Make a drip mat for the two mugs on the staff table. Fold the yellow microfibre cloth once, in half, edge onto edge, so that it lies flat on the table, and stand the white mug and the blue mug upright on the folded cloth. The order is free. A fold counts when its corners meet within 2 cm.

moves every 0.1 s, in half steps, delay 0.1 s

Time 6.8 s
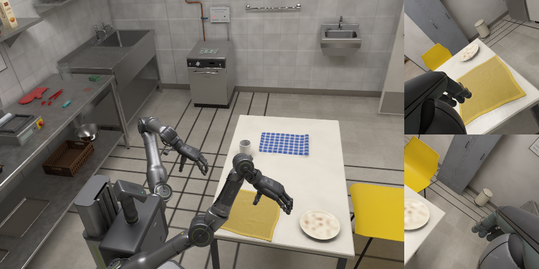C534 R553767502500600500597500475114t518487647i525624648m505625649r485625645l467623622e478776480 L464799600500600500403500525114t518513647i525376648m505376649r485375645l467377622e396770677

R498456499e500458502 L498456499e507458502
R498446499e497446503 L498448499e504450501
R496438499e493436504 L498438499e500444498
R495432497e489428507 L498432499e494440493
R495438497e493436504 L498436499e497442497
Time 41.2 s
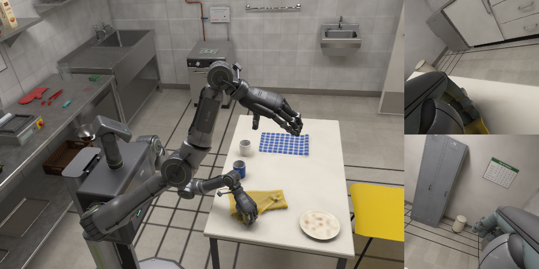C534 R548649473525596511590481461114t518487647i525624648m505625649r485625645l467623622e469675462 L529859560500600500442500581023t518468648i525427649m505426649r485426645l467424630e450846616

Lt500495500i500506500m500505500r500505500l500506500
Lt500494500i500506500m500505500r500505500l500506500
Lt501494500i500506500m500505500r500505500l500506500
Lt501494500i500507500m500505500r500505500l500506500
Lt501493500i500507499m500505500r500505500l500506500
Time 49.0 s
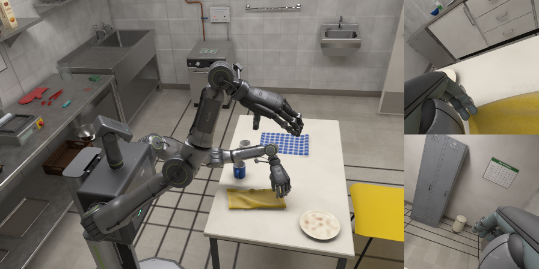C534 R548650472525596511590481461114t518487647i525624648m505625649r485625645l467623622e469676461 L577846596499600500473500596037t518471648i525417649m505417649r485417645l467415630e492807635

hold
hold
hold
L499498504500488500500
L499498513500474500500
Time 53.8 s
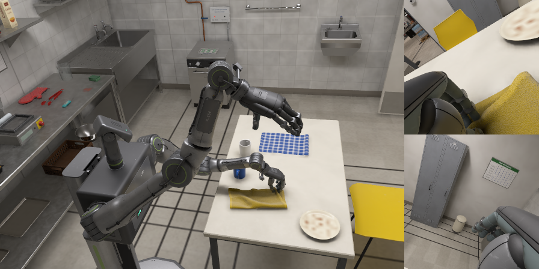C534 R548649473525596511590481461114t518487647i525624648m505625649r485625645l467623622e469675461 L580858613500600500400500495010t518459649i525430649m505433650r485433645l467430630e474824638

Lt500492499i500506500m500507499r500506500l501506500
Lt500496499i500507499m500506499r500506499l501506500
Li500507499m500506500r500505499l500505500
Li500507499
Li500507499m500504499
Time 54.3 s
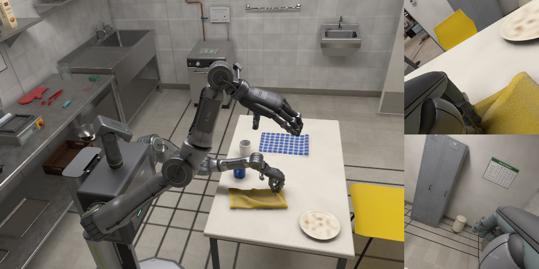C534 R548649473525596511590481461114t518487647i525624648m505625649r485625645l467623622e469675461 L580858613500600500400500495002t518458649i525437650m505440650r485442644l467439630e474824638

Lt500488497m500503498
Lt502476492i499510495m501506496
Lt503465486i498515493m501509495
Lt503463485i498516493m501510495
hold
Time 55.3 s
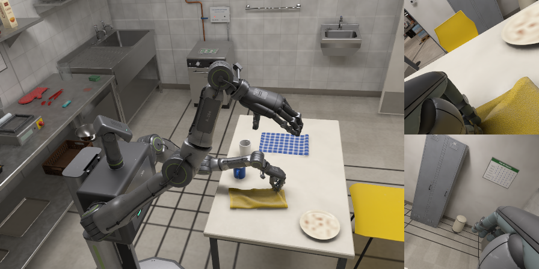C534 R548649473525596511590481461114t518487647i525624648m505625649r485625645l467623622e469675461 L581855613500600500400500495000t517456649i524437650m504440650r485443644l467440630e476822638

hold
hold
hold
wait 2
L505506497
L513514495
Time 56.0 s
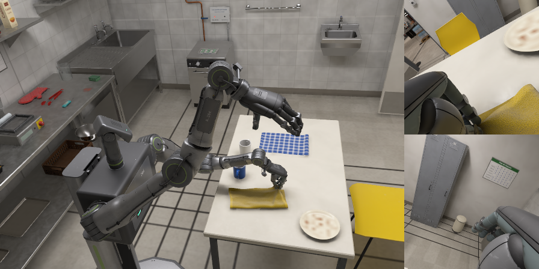C534 R548649473525596511590481461114t518487647i525624648m505625649r485625645l467623622e469675461 L583851613500600500400500495000t517456649i524437650m504440650r485443644l467440630e478820638

L519524493
L517526494
L511518495
hold
hold
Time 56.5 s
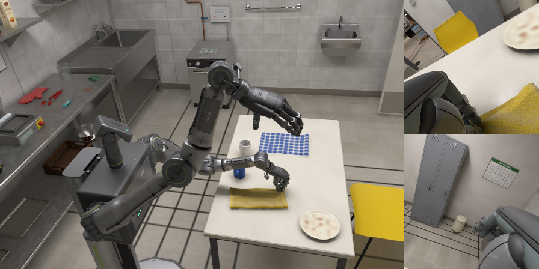C534 R548650473525596511590481461114t518487647i525624648m505625649r485625645l467623622e469675461 L586856612500600500400499495000t517456649i524437650m504440650r485443644l467440630e480821635

hold
hold
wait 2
Lt503470488i500515494m501507496r500498501l500498500
Lt502487494i501501497m501495498r500491501l499494500
Lt500509499i501487500m501486500r499476502l499479501
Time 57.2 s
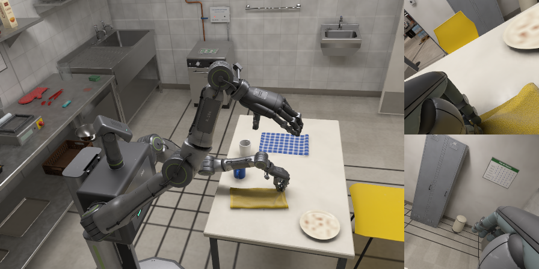C534 R548649473525596511590481461114t518487647i525624648m505625649r485625645l467623622e469675461 L586856612500600500400500495000t518456649i525437650m504440650r485441645l467439630e480821635

Lt500516500i500483500m501483500r500483500l499482500
Lt500519500i500483499m500485499r501491499l501485499
Lt500510500i500491499m500489500r501494499l501492499
Lt500503500m500495500
hold
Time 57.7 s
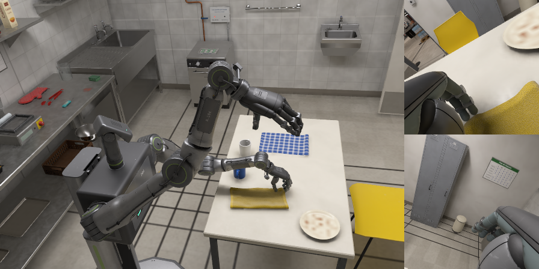C534 R548649473525596511590481461114t518487647i525624648m505625649r485625645l467623622e469675461 L586856612500600500400500495037t518472648i525417649m505418649r485420645l467416630e480821635

L498482500t500499500r500498500
L498456500
L487432507
L466418523500498500500
L442422541500496500500t500504500i500496500m500496500r500496500l500496500
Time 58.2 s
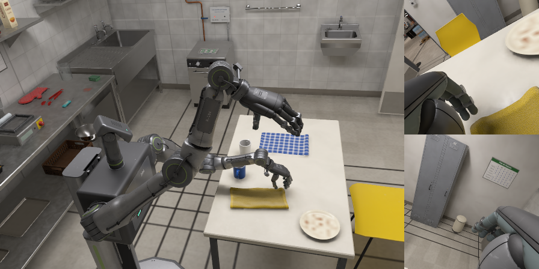C534 R548650473525596511590481461114t518487647i525624648m505625649r485625645l467623622e469675461 L586849612500600500400500495036t518471648i525417649m505417649r485417645l467415630e481819636

L420434559500494500500t500508500i500493500m500492500r500493500l500492500
L406448570500494500500t500510500i500490500m500490500r500490500l500490500
L397458577500494502500t500511500i500490500m500489500r500490500l500490500
L395462577500494502500t500511500i500489500m500490500r500489500l500491500
L395462577500494502500t500511500i500489500m500490500r500489500l500490500
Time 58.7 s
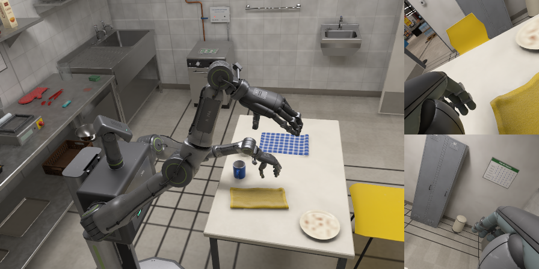C534 R548649473525596511590481461114t518487647i525624648m505625649r485625645l467623622e469675461 L569837625501600500400501491061t518483648i525405649m505404649r485404645l467402630e471813655

L395464577500494502500t500511500i500489500m500489500r500489500l501493500
L395464577499492502500t500511500i500490500m500489500r500490500l501494498
L397464577t500511500i500490500m500489500r500490500l500491496
L403464573498494500500t500510500i500491500m500491500r500491500l499490496
L406468568500494500500t500506500l500495498
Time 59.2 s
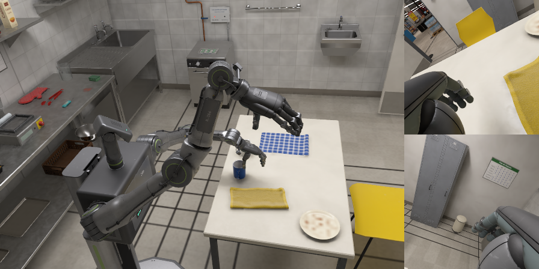C534 R548649473525596511590481461114t518487647i525624648m505625649r485625645l467623622e469675461 L548830641501600500401501486096t518501648i525387649m505387649r485387645l468387627e452795681

L412478563500494500500l500498499
L419486557500494502500l500499500
L435502545
L452516532
L471520517
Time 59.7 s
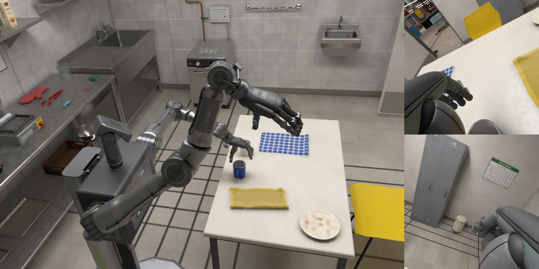C534 R548649472525596511590481461114t518487647i525624648m505625649r485625645l467623622e469676461 L532827653501600501402501483105t518506648i525383649m505384649r485383645l467383625e436760697

hold
L495502503500498500500
hold
hold
L496496499500500500500
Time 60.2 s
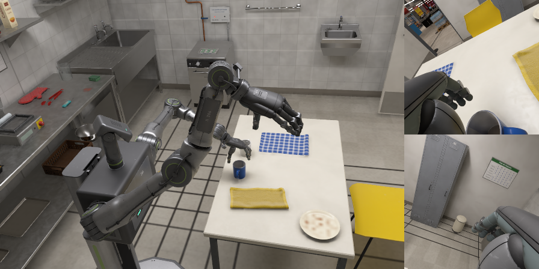C534 R548649473525596511590481461114t518487647i525624648m505625649r485625645l467623622e469676461 L530830655500600500402501482104t518506648i525383649m505384649r485383645l467383625e433757698

hold
hold
L498522499
L500546498
L500568498
L500574500500500500500
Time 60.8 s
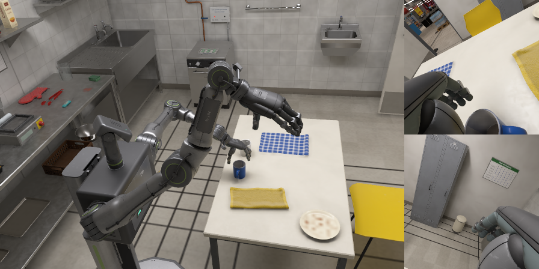C534 R548649472525596511590481461114t518487647i525624648m505625649r485625645l467623622e469676461 L530833655500600500402500482104t518506648i525383649m505384649r485383645l467383625e432762698

L498568499
L497558497
L498536499
L498516499500500500500
hold
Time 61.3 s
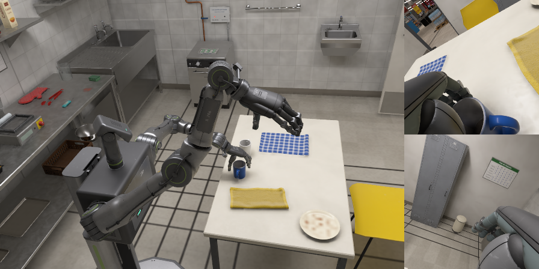C534 R548649473525596511590481461114t518487647i525624648m505625649r485625645l467623622e469676461 L530847655500600500402500482104t518505648i525383649m505384649r485383645l467383625e429783693

L498498499t500498500i500502500m500502500l500499500
Lt500495500i500506500m500505500r500504500l500502501
Lt500492500i500509500m500508500r500507500l500505502
Lt500490500i500510500m500510500r500510500l500507503
Lt500490500i500510500m500511500r500510500l500507503
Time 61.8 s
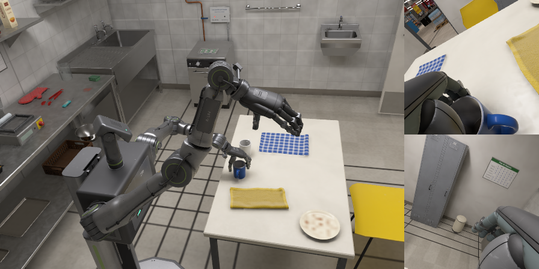C534 R548649473525596511590481461114t518487647i525624648m505625649r485625645l467623622e469676461 L530847655500600500402500482090t518499648i525391649m505390649r485388645l468388628e429784693

Lt500489500i500510500m500511500r500511500l499507502
Lt500489500i500511500m500511500r500511500l500509501
Lt500499500i500501500m499500500r500506500l500507500
Lt500488500i499505500m500501500
Lt501476498i499510500m500504499
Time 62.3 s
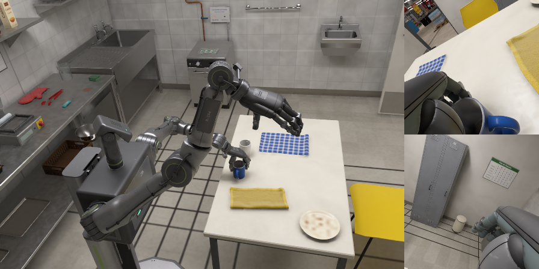C534 R548649473525596511590481461114t518487647i525624648m505625649r485625645l467623622e469676461 L530847655500600500402500482074t518491648i525400649m504399649r485403645l468401630e429784693

Lt502470496i499514499m501507498
Li500515499m500508499
Lt501471495i500519498m500512498r500503500l500503500
Lt501472496
L498492499
L497470497
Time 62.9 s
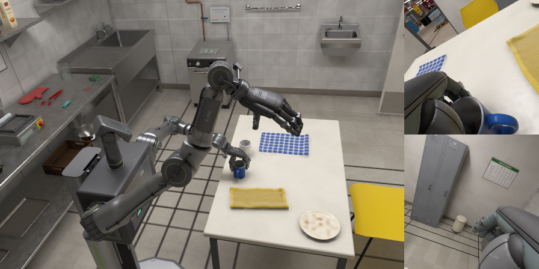C534 R548649473525596511590481461114t518487647i525624648m505625649r485625645l467623622e469676461 L530847655500600500402500482070t518487648i525400649m504399649r485405645l468403630e429784693

L498446490
L498432484
L497432478
L498454484
L498474490
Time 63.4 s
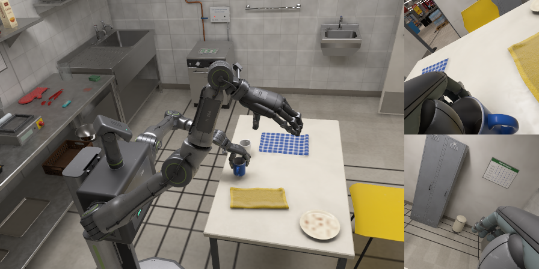C534 R548649473525596511590481461114t518487647i525624648m505625649r485625645l467623622e469676461 L530838653500600500402500482070t518487648i525400649m504399649r485406645l468404630e432772696

hold
L498494499
hold
Lt500471495m501511498
hold
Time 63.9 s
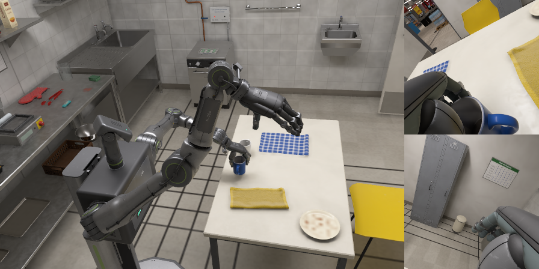C534 R548649473525596511590481461114t518487647i525624648m505625649r485625645l467623622e469676461 L530836652500600500402500482070t518487648i525400649m504399649r485406645l468404630e433772696

L497494495
L497492470500504500500
L497490439500510500500
L498488402500518500500
L501488378500522500500
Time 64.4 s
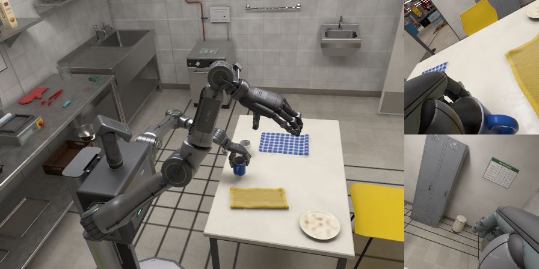C534 R548649473525596511590481461114t518487647i525624648m505625649r485625645l467623622e469676461 L530836648500600500401500484070t518487648i526400649m505399649r485406645l468404630e434775695

L502486364500524500500
L501486360500524500500
L500490358500526500500
L499502362500526500500
L499524377500524500500
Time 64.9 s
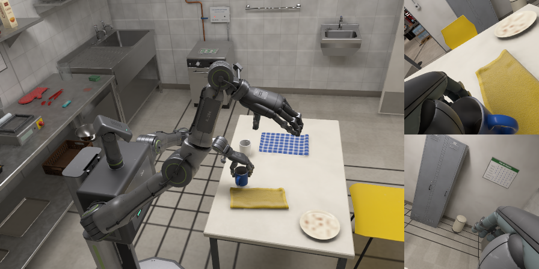C534 R548650473525596511590481461114t518487647i525624648m505625649r485625645l467623622e469675461 L531834619500600500400500502070t518487648i526400649m505399649r485406645l468404630e447809674

L498544400500522500500
L499554436500518500500
L498550467498512499500
L497532488
hold
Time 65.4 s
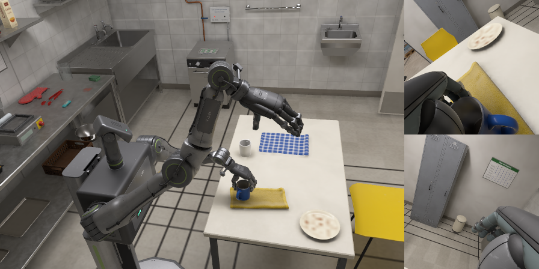C534 R548650472525596511590481461114t518487647i525624648m505625649r485625645l467623622e469675461 L531842603500600500401500515070t518487648i526400649m505399649r485406645l468404630e447826657

L498502499500502500500
hold
hold
Lt502471496i498518498
L498498500t501485499i499509500m500506500
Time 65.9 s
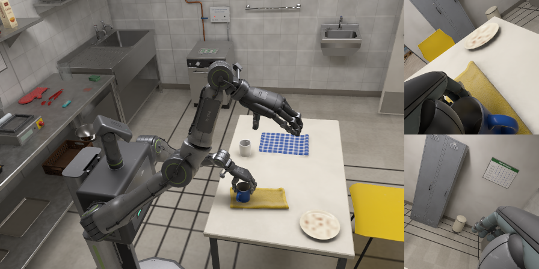C534 R548650473525596511590481461114t518487647i525624648m505625649r485625645l467623622e469675461 L531845603500600500401500517070t518487648i526400649m505399649r485406645l468404630e446828657

Lt499500500i501500500m500500501
Lt500501500i501500500m500499500r500499500l500499500
L498496499i500499500
Lt500500499m500499499r500498500l500498500
Lt499500500i500499500m500499500r500498500l500498500
Lt500504500i500495500m500495500r500494500l500494500
